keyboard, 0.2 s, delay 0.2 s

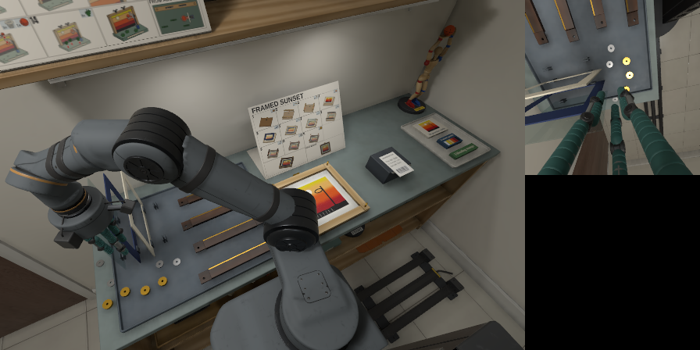R -381 629 279, 0 100 0, 83 0 -56, 30. Base. Head -26 50. Camera 827, 0 77 64, 100 0 0

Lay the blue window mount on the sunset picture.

> a18 w36
